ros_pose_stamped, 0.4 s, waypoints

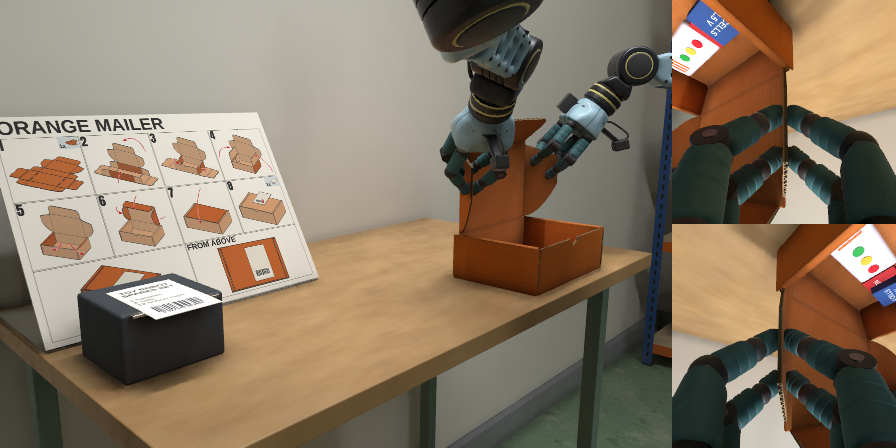R 486 -192 946, 49 41 -77, -64 76 0, 0, tips 19 -7 130, 19 5 131, -19 6 130, -19 -6 130. L 483 53 945, 49 -41 -77, 64 77 0, 0, tips 19 6 130, 19 -6 130, -19 -6 130, -19 6 131. Base. Camera -29 841 1057, 70 -69 -19, -70 -71 -1
right_pose: {position: {x: 0.4862, y: -0.1924, z: 0.9457}, orientation: {x: -0.323, y: 0.884, z: 0.116, w: 0.318}}
right_gripper: {position: 0.0000}
right_thumb: {thumb_x: 0.0188, thumb_y: -0.0071, thumb_z: 0.1300}
right_index: {index_x: 0.0186, index_y: 0.0050, index_z: 0.1306}
right_middle: {middle_x: -0.0186, middle_y: 0.0063, middle_z: 0.1300}
right_ring: {ring_x: -0.0186, ring_y: -0.0057, ring_z: 0.1303}
left_pose: {position: {x: 0.4833, y: 0.0534, z: 0.9449}, orientation: {x: 0.319, y: 0.885, z: -0.116, w: 0.320}}
left_gripper: {position: 0.0000}
left_thumb: {thumb_x: 0.0186, thumb_y: 0.0064, thumb_z: 0.1300}
left_index: {index_x: 0.0186, index_y: -0.0056, index_z: 0.1305}
left_middle: {middle_x: -0.0186, middle_y: -0.0056, middle_z: 0.1302}
left_ring: {ring_x: -0.0186, ring_y: 0.0065, ring_z: 0.1305}
base: {forward: 0.0000, left: 0.0000, turn_left: 0.000}

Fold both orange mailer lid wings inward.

right_pose: {position: {x: 0.4753, y: -0.1791, z: 0.9439}, orientation: {x: -0.151, y: 0.920, z: 0.052, w: 0.357}}
right_gripper: {position: 0.0006}
right_thumb: {thumb_x: 0.0188, thumb_y: 0.0199, thumb_z: 0.1116}
right_index: {index_x: 0.0186, index_y: -0.0342, index_z: 0.0969}
right_middle: {middle_x: -0.0186, middle_y: -0.0321, middle_z: 0.0983}
right_ring: {ring_x: -0.0186, ring_y: 0.0319, ring_z: 0.0986}
left_pose: {position: {x: 0.4734, y: 0.0402, z: 0.9444}, orientation: {x: 0.147, y: 0.920, z: -0.050, w: 0.359}}
left_thumb: {thumb_x: 0.0186, thumb_y: -0.0206, thumb_z: 0.1117}
left_index: {index_x: 0.0186, index_y: 0.0336, index_z: 0.0969}
left_middle: {middle_x: -0.0186, middle_y: 0.0319, middle_z: 0.0985}
left_ring: {ring_x: -0.0186, ring_y: -0.0333, ring_z: 0.0978}
base: {forward: 0.0000, left: -0.0001, turn_left: 0.000}
